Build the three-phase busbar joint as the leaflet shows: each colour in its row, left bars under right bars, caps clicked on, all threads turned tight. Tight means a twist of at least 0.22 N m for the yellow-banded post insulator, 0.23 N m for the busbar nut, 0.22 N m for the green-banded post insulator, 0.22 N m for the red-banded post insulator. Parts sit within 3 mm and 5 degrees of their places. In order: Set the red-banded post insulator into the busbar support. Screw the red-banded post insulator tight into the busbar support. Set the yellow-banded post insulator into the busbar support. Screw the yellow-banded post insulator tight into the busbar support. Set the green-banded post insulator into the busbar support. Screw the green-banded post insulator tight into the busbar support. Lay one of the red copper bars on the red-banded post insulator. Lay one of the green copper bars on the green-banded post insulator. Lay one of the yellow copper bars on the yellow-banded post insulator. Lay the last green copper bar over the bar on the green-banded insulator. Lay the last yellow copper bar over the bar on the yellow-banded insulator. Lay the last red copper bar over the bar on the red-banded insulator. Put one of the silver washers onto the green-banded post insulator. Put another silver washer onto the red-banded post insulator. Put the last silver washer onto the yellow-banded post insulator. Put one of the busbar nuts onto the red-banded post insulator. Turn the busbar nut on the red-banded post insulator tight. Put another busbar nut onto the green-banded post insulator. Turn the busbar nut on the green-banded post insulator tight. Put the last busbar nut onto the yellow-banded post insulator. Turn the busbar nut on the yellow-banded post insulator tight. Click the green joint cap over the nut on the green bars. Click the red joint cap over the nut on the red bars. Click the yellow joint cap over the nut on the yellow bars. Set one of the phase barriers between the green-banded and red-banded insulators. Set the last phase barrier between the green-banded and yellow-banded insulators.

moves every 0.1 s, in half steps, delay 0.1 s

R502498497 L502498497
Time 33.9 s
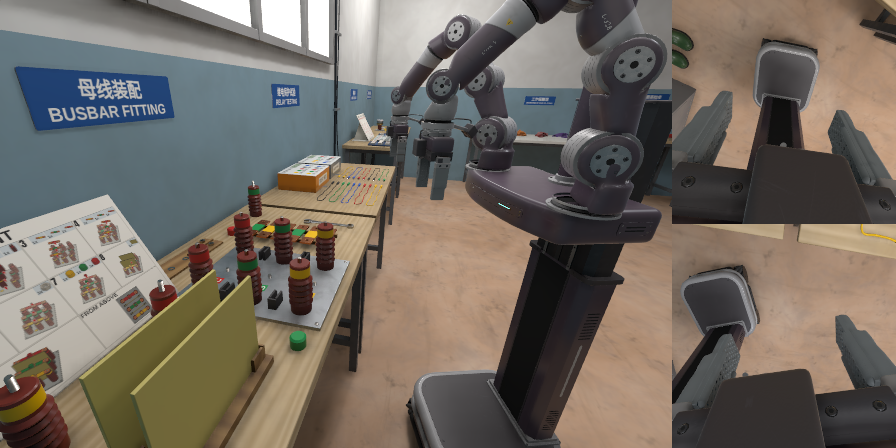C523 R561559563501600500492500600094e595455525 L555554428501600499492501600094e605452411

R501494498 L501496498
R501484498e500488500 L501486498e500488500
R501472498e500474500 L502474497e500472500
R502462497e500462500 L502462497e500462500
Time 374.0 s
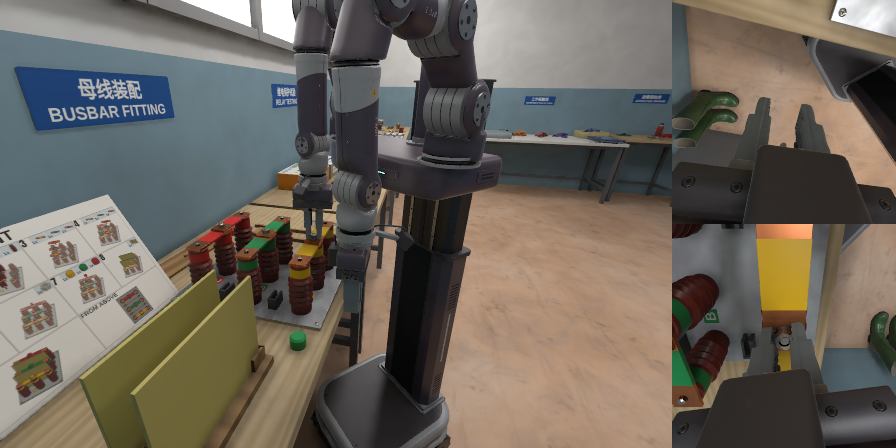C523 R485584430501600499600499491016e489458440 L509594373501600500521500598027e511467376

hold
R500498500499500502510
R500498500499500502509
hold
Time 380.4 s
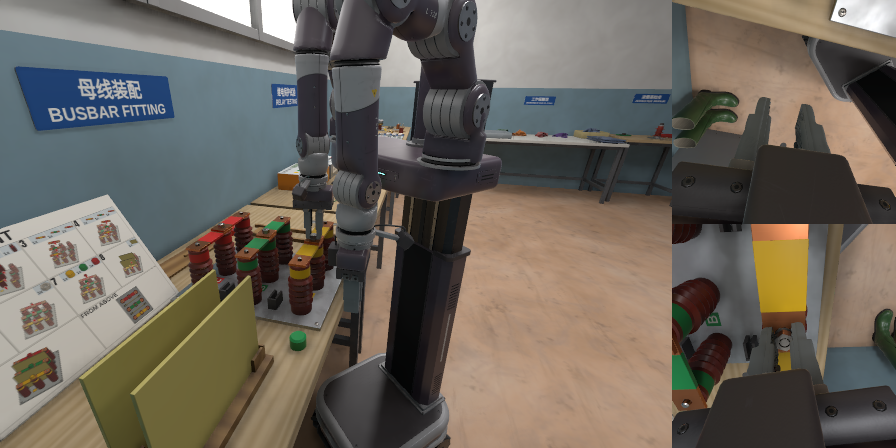C523 R485584430500600499600500491016e489458440 L509594373501600500521500598027e512467377

R500498500498502499510
R500498500498502499509
hold
R502498501499500502500
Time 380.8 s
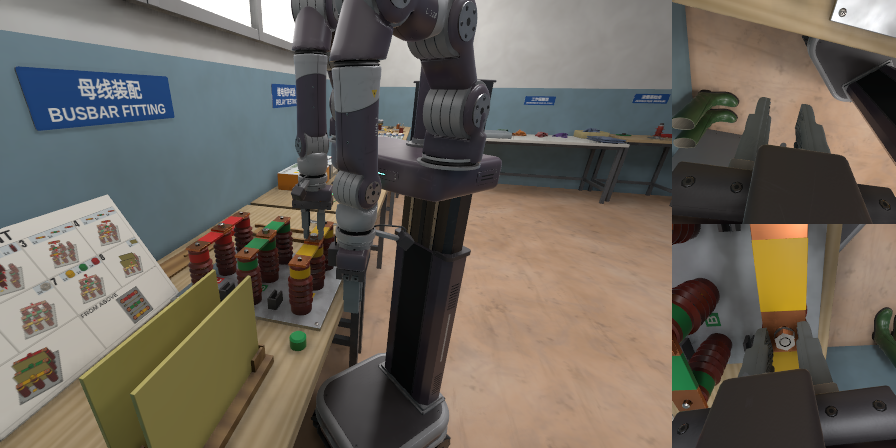C523 R485584430501600498599499490025e488458439 L509594373501600500521499598027e512467377

R502498501499474502500
R500498503500428500500
R500498503500394500500
R499500502499384502500
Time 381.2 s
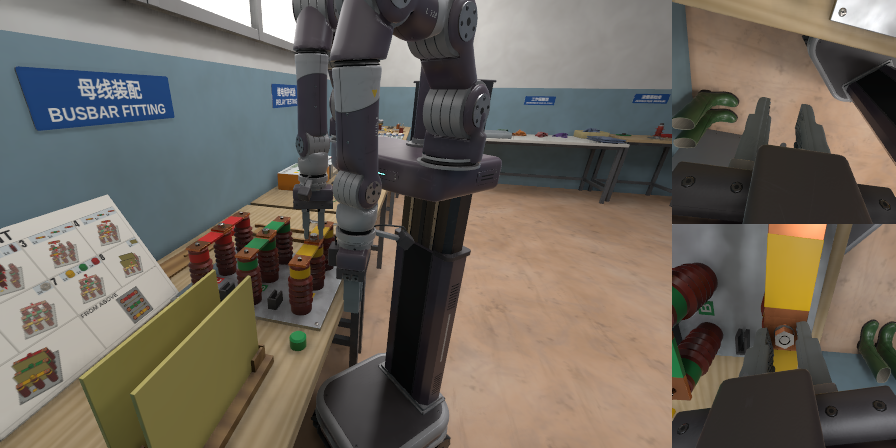C523 R485584430500600498600500505025e489458440 L509594373501600500521500598027e512467377

R500500500499384502500
R500498503500384503500
R500498503500384503500
R500498500500386500500
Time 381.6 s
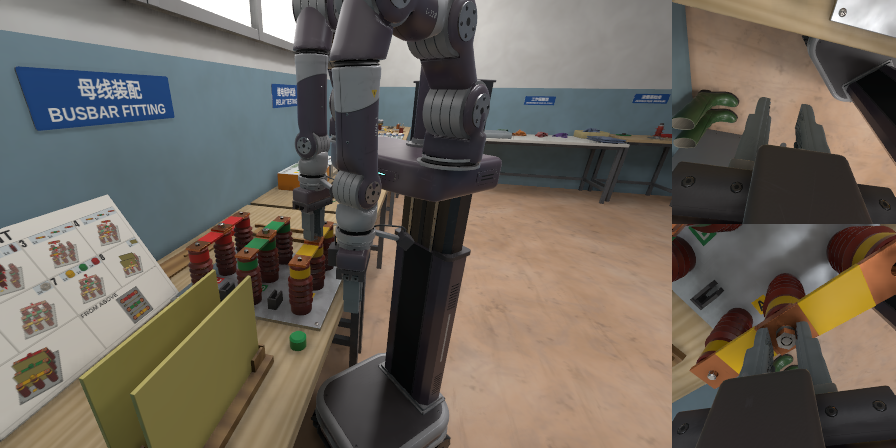C523 R485584430500600498552502585025e489458440 L509594373501600500521500598027e512467377

R502500501500386500500
R502500501500384503500
R502498501500384503500
R500498503502384501500
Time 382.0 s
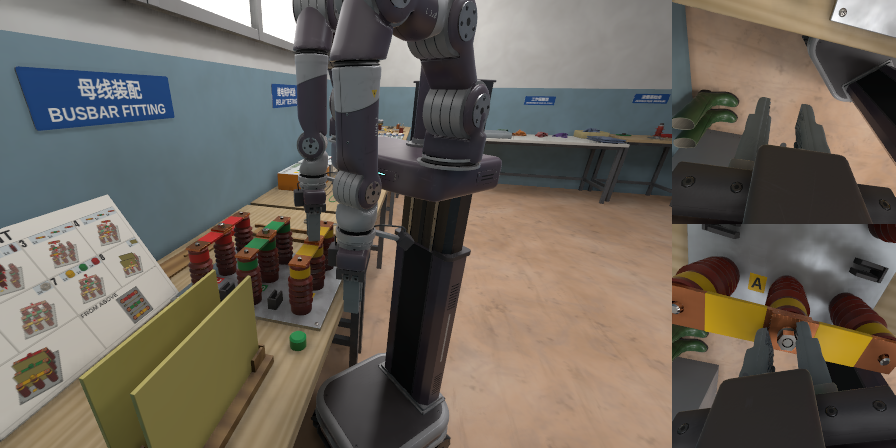C523 R485584430500600498469502595025e489458441 L509594373501600500521499598027e512467377

R500500503502384501500
R502500501499386502500
R502500501499384502500
R502498501500384503500
